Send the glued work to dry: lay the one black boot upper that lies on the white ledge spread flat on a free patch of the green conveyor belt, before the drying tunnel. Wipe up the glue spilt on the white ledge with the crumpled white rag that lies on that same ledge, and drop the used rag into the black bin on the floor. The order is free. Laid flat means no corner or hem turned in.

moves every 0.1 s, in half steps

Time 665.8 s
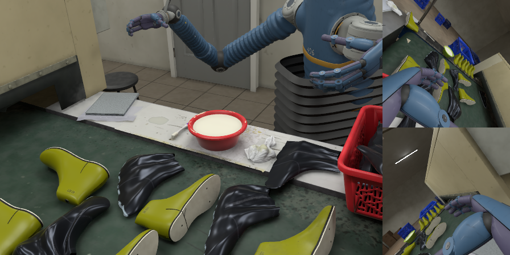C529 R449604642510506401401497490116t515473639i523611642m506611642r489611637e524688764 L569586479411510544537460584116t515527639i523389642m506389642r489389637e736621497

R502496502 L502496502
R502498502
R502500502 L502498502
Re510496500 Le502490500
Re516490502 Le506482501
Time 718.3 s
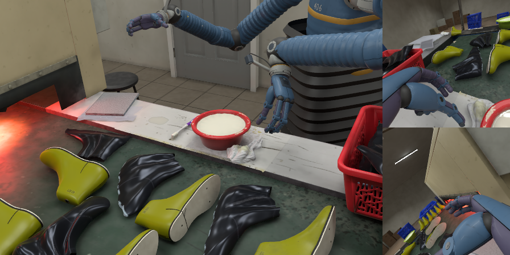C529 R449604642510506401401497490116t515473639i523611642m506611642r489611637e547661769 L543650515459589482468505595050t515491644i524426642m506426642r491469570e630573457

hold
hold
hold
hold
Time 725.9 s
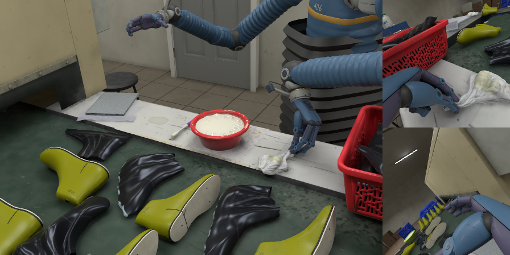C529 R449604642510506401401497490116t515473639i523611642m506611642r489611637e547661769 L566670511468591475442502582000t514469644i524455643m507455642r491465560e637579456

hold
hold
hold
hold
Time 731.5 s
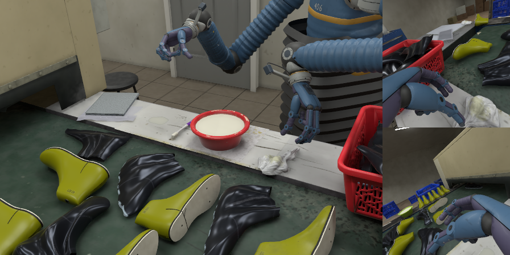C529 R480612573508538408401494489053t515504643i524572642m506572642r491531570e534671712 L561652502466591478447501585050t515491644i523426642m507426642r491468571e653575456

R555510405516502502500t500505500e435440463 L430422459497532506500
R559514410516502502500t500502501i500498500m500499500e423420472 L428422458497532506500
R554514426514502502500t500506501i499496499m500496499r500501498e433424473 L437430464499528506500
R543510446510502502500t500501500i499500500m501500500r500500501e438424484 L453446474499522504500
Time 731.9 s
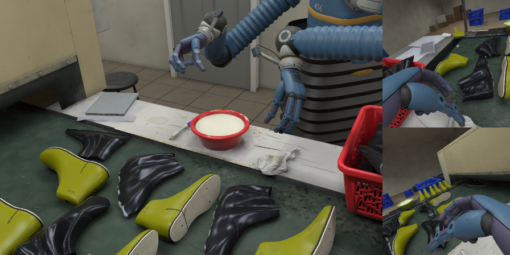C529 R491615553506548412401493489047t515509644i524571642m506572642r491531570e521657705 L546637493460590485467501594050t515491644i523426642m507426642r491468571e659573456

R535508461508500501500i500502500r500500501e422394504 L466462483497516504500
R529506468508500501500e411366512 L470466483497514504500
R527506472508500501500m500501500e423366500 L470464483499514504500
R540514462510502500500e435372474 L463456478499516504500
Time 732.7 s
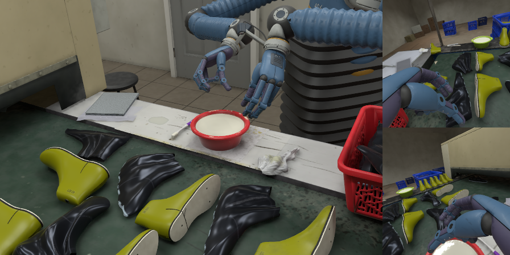C529 R512625531501561421401493493047t515510644i524572642m507572642r491531571e498614691 L524615481453588499498501600050t515491644i523426642m507426642r491468571e661572456

R588540443518506503500e514480387 L427424460499532506500
R589540447516508501500e514458387 L435428463499528506500
R589544451516508501500e520460386 L450442472499522504500
R589540451518508503500e534486386 L466458483497514504500
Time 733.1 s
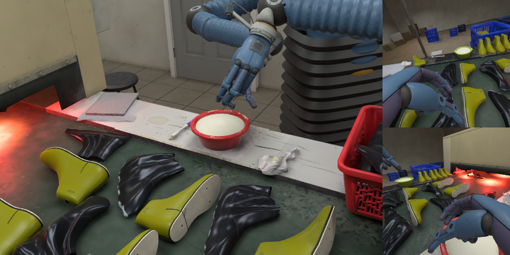C529 R530636520496570429400492498047t515510644i524572642m507572642r491531571e501606668 L510602473452587508519501598050t515491644i523426642m507426642r491468571e658569456

R588542453518508501500e546512390 L485480494
R580536458514506500500 L496490501500502502500
R562530467512504502500 L501496504
R542518480508504501500
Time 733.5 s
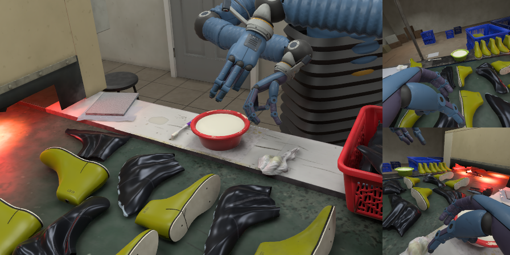C529 R546645511492578438400491501047t515510644i524572642m507572642r491531571e509608649 L508600472451587510522502598050t515491644i523426642m507426642r491468571e657568456

R521506493
hold
R500496502
hold
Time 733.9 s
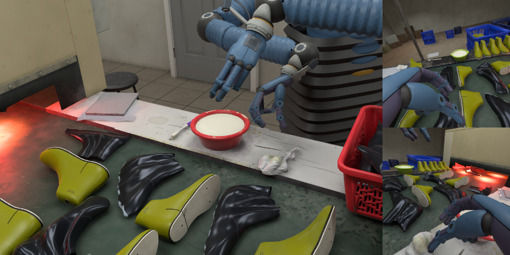C529 R548646510492579439400491502047t515510644i524572642m507572642r491531571e511609646 L508600472451587509522502598050t515491644i523426642m507426642r491468571e657568456

hold
hold
R501494504
hold
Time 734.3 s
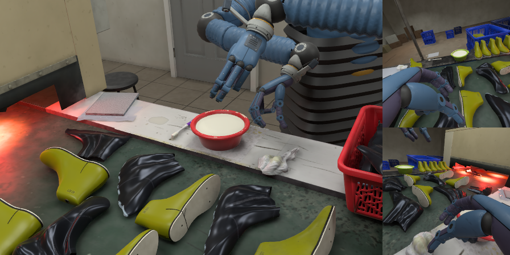C529 R549646510492579439400491502047t515510644i524572642m507572642r491531571e511609646 L508600472451587509522502598050t515491644i523426642m507426642r491468571e657568456

R501494504
hold
hold
hold
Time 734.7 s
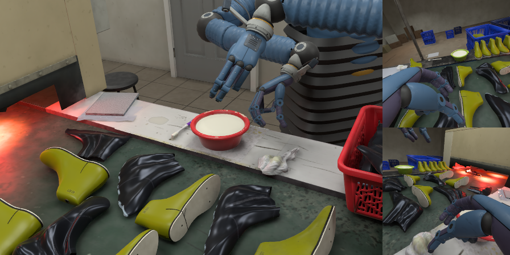C529 R549646510492579439400491502047t515510644i524572642m507572642r491531571e511608646 L508600472451587509522502598050t515491644i523426642m507426642r491468571e657568456

hold
hold
hold
hold
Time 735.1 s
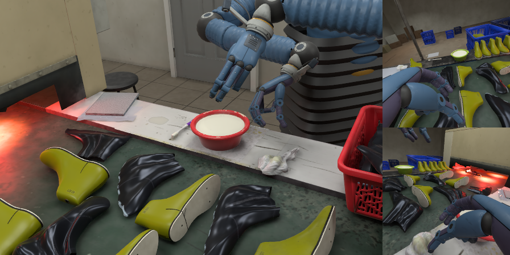C529 R549646510492579439400491502047t515510644i524572642m507572642r491531571e511608646 L508600472451587509522502598050t515491644i523426642m507426642r491468571e657568456

hold
hold
hold
hold
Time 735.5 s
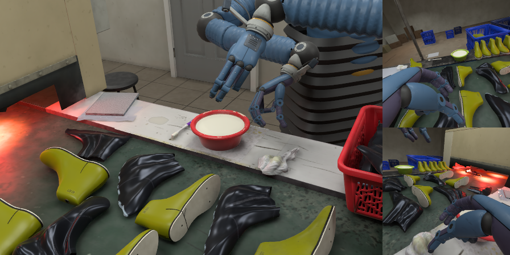C529 R549646510492579439400491502047t515510644i524572642m507572642r491531571e511608646 L508600472451587509522502598050t515491644i523426642m507426642r491468571e657568456

hold
hold
hold
hold
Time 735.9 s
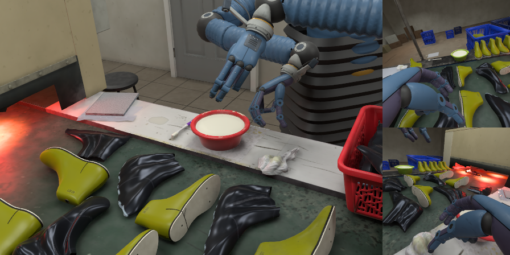C529 R549646510492579439400491502047t515510644i524572642m507572642r491531571e511608646 L508600472451587509522502598050t515491644i523426642m507426642r491468571e657568456

hold
hold
hold
hold
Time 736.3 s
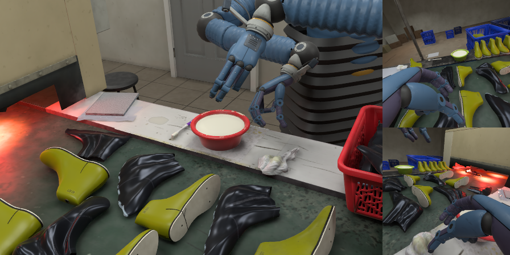C529 R549646510492579439400491502047t515510644i524572642m507572642r491531571e511608646 L508600472451587509522502598050t515491644i523426642m507426642r491468571e657568456

hold
hold
hold
hold
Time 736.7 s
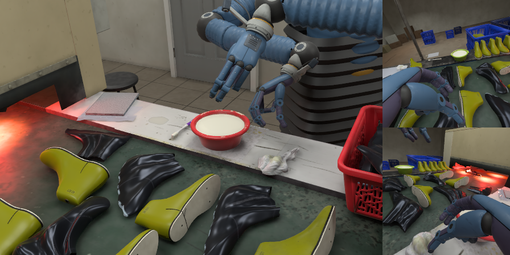C529 R549646510492579439400491502047t515510644i524572642m507572642r491531571e511608646 L508600472451587509522502598050t515491644i523426642m507426642r491468571e657568456

hold
hold
hold
hold
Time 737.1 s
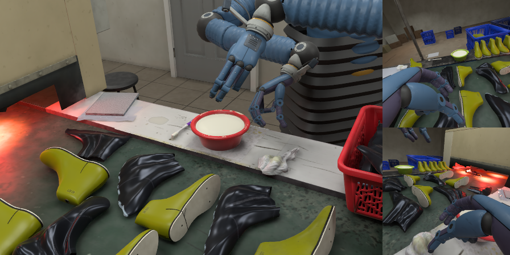C529 R549646510492579439400491502047t515510644i524572642m507572642r491531571e511608646 L508600472451587509522502598050t515491644i523426642m507426642r491468571e657568456

hold
hold
hold
hold
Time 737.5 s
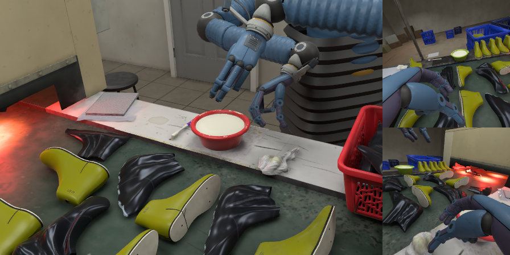C529 R549646510492579439400491502047t515510644i524572642m507572642r491531571e511608646 L508600472451587509522502598050t515491644i523426642m507426642r491468571e657568456

hold
hold
hold
hold
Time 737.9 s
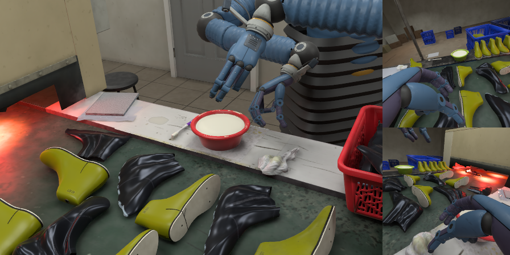C529 R549646510492579439400491502047t515510644i524572642m507572642r491531571e511608646 L508600472451587509522502598050t515491644i523426642m507426642r491468571e657568456

hold
hold
hold
hold
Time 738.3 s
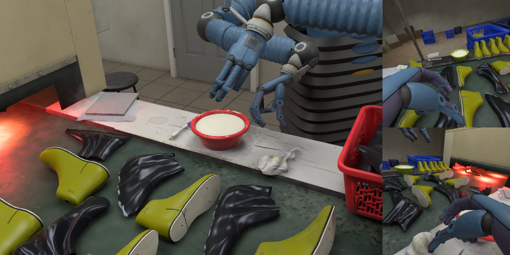C529 R549646510492579439400491502047t515510644i524572642m507572642r491531571e511608646 L508600472451587509522502598050t515491644i523426642m507426642r491468571e657568456

hold
hold
hold
hold
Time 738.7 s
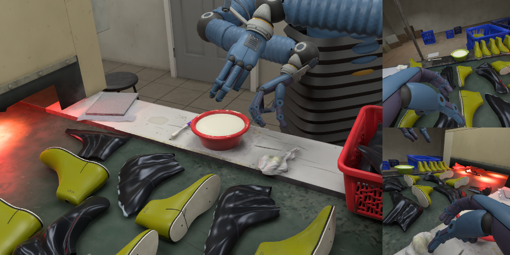C529 R549646510492579439400491502047t515510644i524572642m507572642r491531571e511608646 L508600472451587509522502598050t515491644i523426642m507426642r491468571e657568456

hold
hold
hold
hold
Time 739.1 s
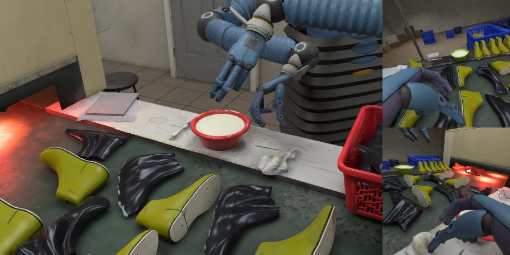C529 R549646510492579439400491502047t515510644i524572642m507572642r491531571e511608646 L508600472451587509522502598050t515491644i523426642m507426642r491468571e657568456

hold
hold
hold
hold
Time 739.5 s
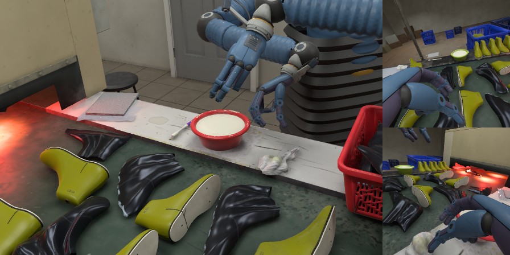C529 R549646510492579439400491502047t515510644i524572642m507572642r491531571e511608646 L508600472451587509522502598050t515491644i523426642m507426642r491468571e657568456

hold
hold
hold
hold
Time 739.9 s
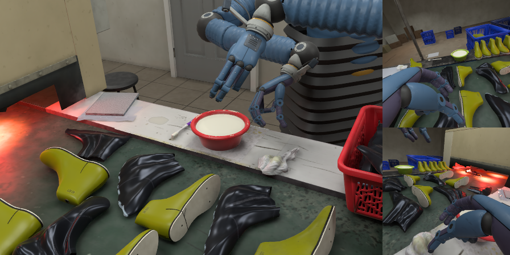C529 R549646510492579439400491502047t515510644i524572642m507572642r491531571e511608646 L508600472451587509522502598050t515491644i523426642m507426642r491468571e657568456

hold
hold
hold
hold
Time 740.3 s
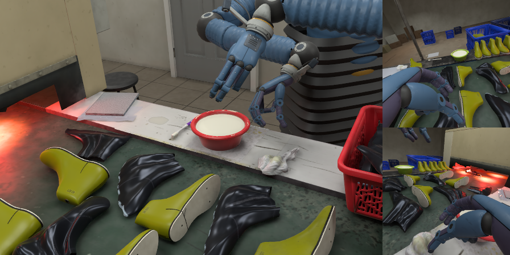C529 R549646510492579439400491502047t515510644i524572642m507572642r491531571e511608646 L508600472451587509522502598050t515491644i523426642m507426642r491468571e657568456

hold
hold
hold
hold
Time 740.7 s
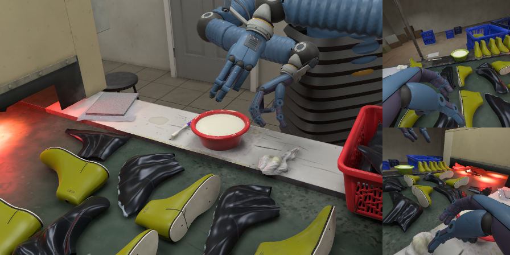C529 R549646510492579439400491502047t515510644i524572642m507572642r491531571e511608646 L508600472451587509522502598050t515491644i523426642m507426642r491468571e657568456

hold
hold
hold
hold
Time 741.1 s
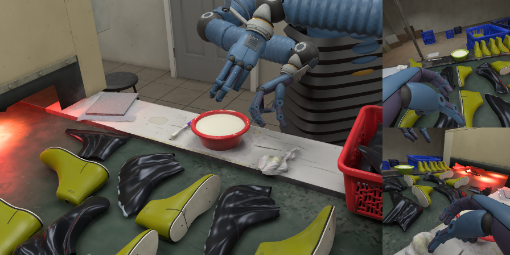C529 R549646510492579439400491502047t515510644i524572642m507572642r491531571e511608646 L508600472451587509522502598050t515491644i523426642m507426642r491468571e657568456

hold
hold
R502516488
R504538476
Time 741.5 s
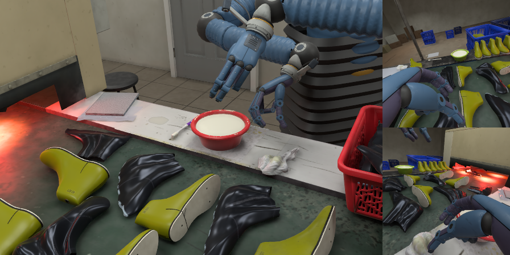C529 R548647509492579439400491502047t515510644i524572642m507572642r491531571e511609646 L508600472451587509522502598050t515491644i523426642m507426642r491468571e657568456

R505552468
R503554466e527530472
R502550474e526532476
R501542482e519522481
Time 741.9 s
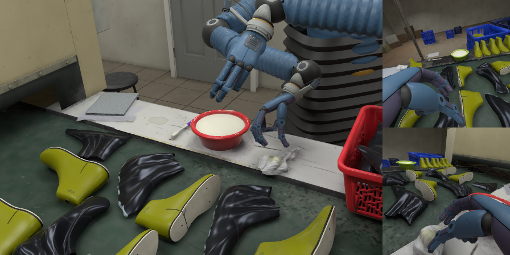C529 R549658503492579439400491502047t515510644i524572642m507572642r491531571e516615641 L508600472451587509522502598050t515491644i523426642m507426642r491468571e657569456

R500536488e512508486
R499538494e513504484
R499534496e510502485
R501532496e510502485
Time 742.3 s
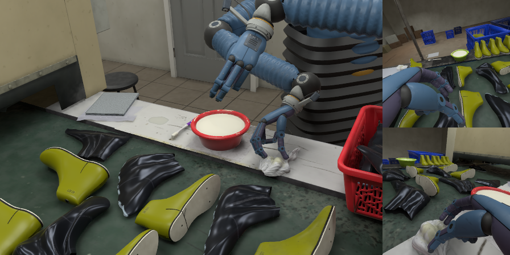C529 R548668500492579439400491502047t515510644i524572642m507572642r491531571e517615639 L508599472451587509522502598050t515491644i523426642m507426642r491468571e657569456

R500518498
hold
hold
Rt499502500i500498500m500498500
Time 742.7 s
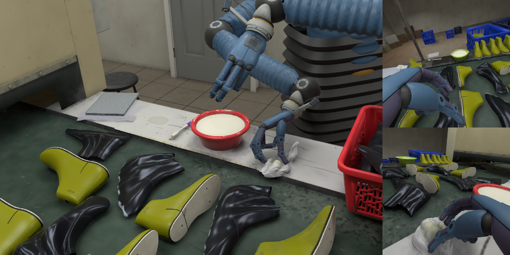C529 R548671499492579439400491502047t515510644i524572642m507572642r491531571e518615639 L508600472451587509522502598050t515491644i523426642m507426642r491468571e657569456

Rt499505500i500495500m500495500
hold
Rt500505500i500495500m500495500
Rt500505500i500495500m500495500
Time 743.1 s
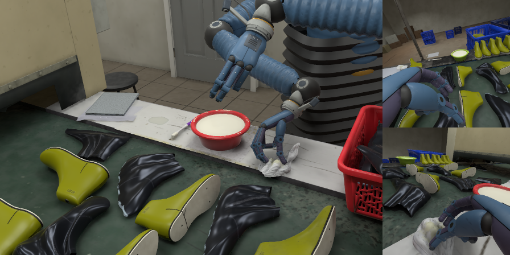C529 R548670499492579439400491502037t515515644i524568642m507567642r491531571e518615639 L508600472451587509522502598050t515491644i523426642m507426642r491468571e657569456

Rt500505500i500495500m500495500
Rt500505500i500495500m500495500
Rt500505500i500495500m500495500
Rt500505500i500495500m500495500
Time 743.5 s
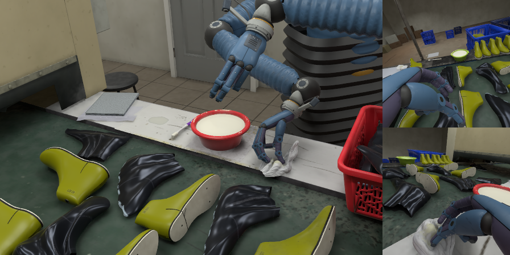C529 R548670499492579439400491502026t515521644i524562642m507562642r491531571e518615639 L508600472451587509522502598050t515491644i523426642m507426642r491468571e657569456

Rt500505500i500494500m500495500
Rt500505500i500494500m500494500
Rt500505500i500494500m500494500
Rt500505500i500494500m500494500
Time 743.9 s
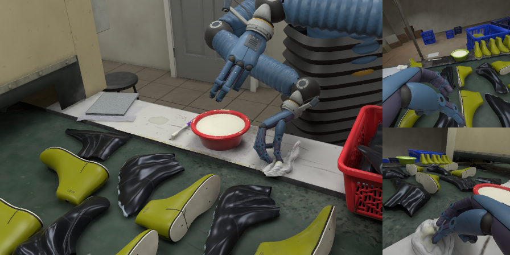C529 R548670499492579439400491502014t515526644i524555643m507555643r491531571e518615639 L508600472451587509522502598050t515491644i523426642m507426642r491468571e657569456

Ri500494499m500494499
Rt500504499i500493499m500494499
Rt500504499i500494499m499494499
Rt500505499i499495500m499494499
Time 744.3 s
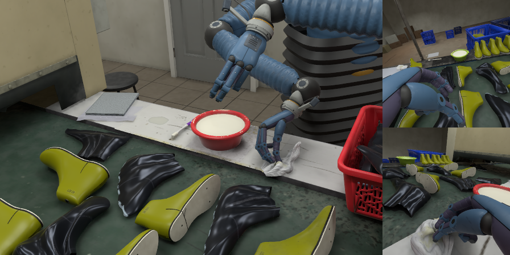C529 R548670499492579439400491502003t515531644i524548642m507549642r491531571e518615639 L508600472451587509522502598050t515491644i523426642m507426642r491468571e657569456

Rt500505499i499495500m500494499
Rt499505499i500495500m500494499
Rt499500500m500493499
Rt499504500i499498499m499496498r500500499
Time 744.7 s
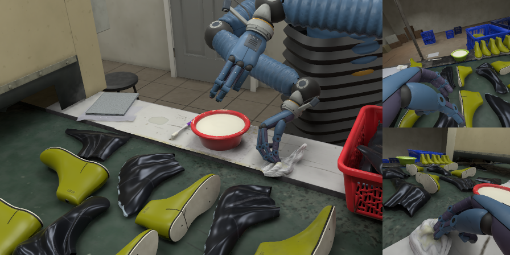C529 R548670499492579439400491502000t515533644i525543643m507547644r491531571e518615639 L508600472451587509522502598050t515491644i523426642m507426642r491468571e657569456

Rt500511499i498496498m499494496r500501497
Rt501517498i497495497m499492495r500500496
Rt501517498i498495497r500500496
Rr500501496
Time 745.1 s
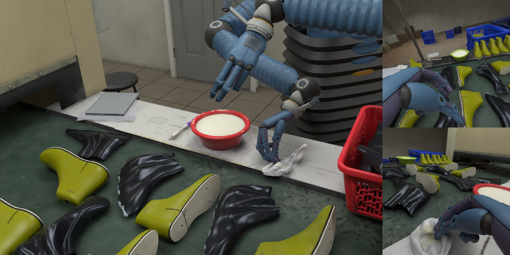C529 R548670499492579439400491502000t515534644i523543642m506547643r491532567e518615639 L508600472451587509522502598050t515491644i523426642m507426642r491468571e657569456

Rr500501496
Rr500501496
Rr500501497
Rr500501497
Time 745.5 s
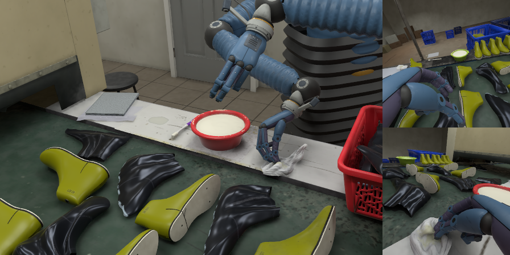C529 R548670499492579439400491502000t515534644i523543642m506547643r491533562e518615639 L508600472451587509522502598050t515491644i523426642m507426642r491468571e657569456

Rr500501497
Rr500501497
Rr500501498
Rr500502498
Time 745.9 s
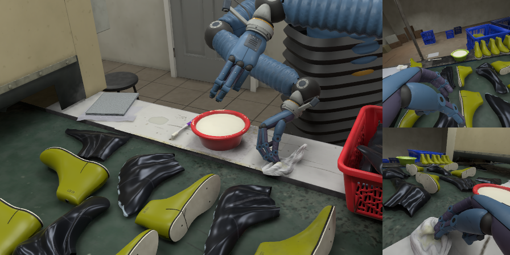C529 R548670499492579439400491502000t515534644i523543642m506547643r491535559e518615639 L508600472451587509522502598050t515491644i523426642m507426642r491468571e657569456

R502490502
R499470506e502504500
R496450512e497502506
R494438515e494502509
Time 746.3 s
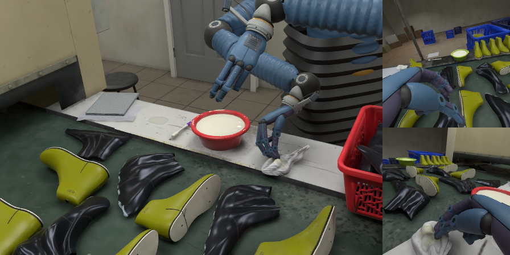C529 R548665500492579439400491502000t515535644i523543642m506547643r491536557e517615640 L508600472451587509522502598050t515491644i523426642m507426642r491468571e657569456

R491434517e493494509
R489432517e489482508
R489426520e485472508
R482418527e479466515
